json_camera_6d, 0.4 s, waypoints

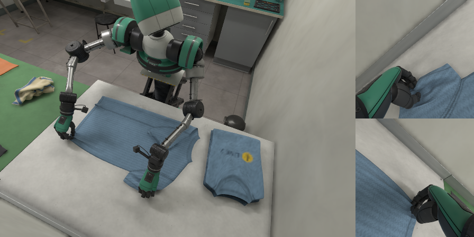R -583 92 917, -9 59 80, -34 74 -58, 0, tips 17 47 121, 20 61 126, 4 58 125, -13 53 121, -28 55 109. L -149 326 790, -10 60 79, 37 -72 59, 17, tips 15 -33 123, 21 -65 125, 4 -65 125, -13 -65 122, -28 -66 109. Base. Camera 856, 7 -58 -81
{"right": {"position": [-0.583, 0.092, 0.917], "rotation": [0.936, 0.324, -0.137, -0.341, 0.740, -0.580], "gripper": 0.000, "thumb": [0.017, 0.047, 0.121], "index": [0.020, 0.061, 0.126], "middle": [0.004, 0.058, 0.125], "ring": [-0.013, 0.053, 0.121], "little": [-0.028, 0.055, 0.109]}, "left": {"position": [-0.149, 0.326, 0.790], "rotation": [-0.924, -0.351, 0.152, 0.370, -0.720, 0.588], "gripper": 0.017, "thumb": [0.015, -0.033, 0.123], "index": [0.021, -0.065, 0.125], "middle": [0.004, -0.065, 0.125], "ring": [-0.013, -0.065, 0.122], "little": [-0.028, -0.066, 0.109]}, "base": [0.000, 0.000, 0.000]}

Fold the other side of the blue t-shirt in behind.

{"right": {"position": [-0.583, 0.094, 0.917], "rotation": [0.936, 0.324, -0.137, -0.341, 0.740, -0.579], "gripper": 0.000, "thumb": [0.019, 0.069, 0.108], "index": [0.020, 0.041, 0.117], "middle": [0.004, 0.049, 0.121], "ring": [-0.013, 0.053, 0.121], "little": [-0.028, 0.055, 0.109]}, "left": {"position": [-0.148, 0.328, 0.797], "rotation": [-0.924, -0.351, 0.153, 0.371, -0.723, 0.583], "gripper": 0.000, "thumb": [0.018, -0.063, 0.111], "index": [0.020, -0.048, 0.120], "middle": [0.004, -0.057, 0.122], "ring": [-0.013, -0.060, 0.122], "little": [-0.028, -0.062, 0.109]}, "base": [0.000, 0.000, 0.000]}
